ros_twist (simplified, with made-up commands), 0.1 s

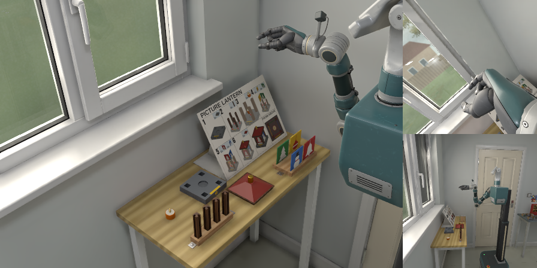R 517 -184 598, 75 63 -20, 65 -75 11, 21, tips 15 21 124, 15 72 125, 6 43 74, -10 40 66, -21 39 59. Base. Camera -220 956 1192, 54 -62 -57, -77 -64 -5

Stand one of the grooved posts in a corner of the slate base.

twist: {linear: {x: 0.013, y: 0.030, z: -0.001}, angular: {x: 0.00, y: 0.00, z: 0.00}}
gripper: {position: 0.022}
thumb: {thumb_x: 0.000, thumb_y: 0.000, thumb_z: 0.000}
index: {index_x: 0.000, index_y: 0.000, index_z: 0.000}
middle: {middle_x: 0.000, middle_y: 0.000, middle_z: 0.000}
ring: {ring_x: 0.000, ring_y: 0.000, ring_z: 0.000}
little: {little_x: 0.000, little_y: 0.000, little_z: 0.000}
cmd_vel: {linear: {x: 0.055, y: 0.230}, angular: {z: 0.02}}
